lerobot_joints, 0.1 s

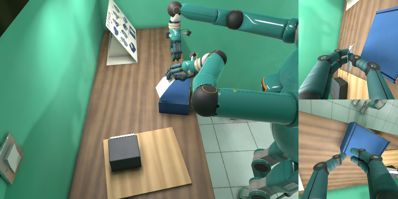R joints 94 40 -46 52 86 -103 -96, 616 -159 169, -8 24 -97, -60 76 24, 10, tips 0 -14 145, 12 14 147, -12 13 147. L joints 106 47 -82 116 38 -84 120, 573 37 199, 82 -3 -57, -54 -36 -76, 0, tips 0 6 144, 12 -5 145, -12 -5 146. Torso joints 451. Base. Camera 284 903 907, 31 -67 -68, -93 -37 -6
{"right_j1.pos": 94.0, "right_j2.pos": 39.8, "right_j3.pos": -45.9, "right_j4.pos": 51.7, "right_j5.pos": 85.7, "right_j6.pos": -102.9, "right_j7.pos": -96.4, "right_grip.pos": 8, "right_thumb_x.pos": 0.0, "right_thumb_y.pos": -13.6, "right_thumb_z.pos": 145.4, "right_index_x.pos": 11.5, "right_index_y.pos": 13.6, "right_index_z.pos": 147.1, "right_middle_x.pos": -11.5, "right_middle_y.pos": 13.0, "right_middle_z.pos": 147.1, "left_j1.pos": 105.6, "left_j2.pos": 46.8, "left_j3.pos": -82.3, "left_j4.pos": 116.4, "left_j5.pos": 37.6, "left_j6.pos": -84.0, "left_j7.pos": 120.0, "left_grip.pos": 0, "left_thumb_x.pos": 0.0, "left_thumb_y.pos": 6.0, "left_thumb_z.pos": 143.8, "left_index_x.pos": 11.5, "left_index_y.pos": -5.3, "left_index_z.pos": 145.3, "left_middle_x.pos": -11.5, "left_middle_y.pos": -4.6, "left_middle_z.pos": 145.9, "t1.pos": 451.5, "forward.pos": 0.0, "left.pos": 0.0, "turn_left.pos": 0.0}

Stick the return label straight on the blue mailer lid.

{"right_j1.pos": 94.0, "right_j2.pos": 39.8, "right_j3.pos": -45.9, "right_j4.pos": 51.6, "right_j5.pos": 85.7, "right_j6.pos": -102.9, "right_j7.pos": -96.4, "right_grip.pos": 8, "right_thumb_x.pos": 0.0, "right_thumb_y.pos": -13.9, "right_thumb_z.pos": 145.5, "right_index_x.pos": 11.5, "right_index_y.pos": 13.5, "right_index_z.pos": 147.1, "right_middle_x.pos": -11.5, "right_middle_y.pos": 12.9, "right_middle_z.pos": 147.2, "left_j1.pos": 104.5, "left_j2.pos": 41.5, "left_j3.pos": -92.9, "left_j4.pos": 120.7, "left_j5.pos": 12.8, "left_j6.pos": -84.8, "left_j7.pos": 122.0, "left_grip.pos": 0, "left_thumb_x.pos": 0.0, "left_thumb_y.pos": -16.3, "left_thumb_z.pos": 130.4, "left_index_x.pos": 11.5, "left_index_y.pos": 14.0, "left_index_z.pos": 134.8, "left_middle_x.pos": -11.5, "left_middle_y.pos": 14.6, "left_middle_z.pos": 135.5, "t1.pos": 451.5, "forward.pos": 0.1, "left.pos": -0.1, "turn_left.pos": 0.0}
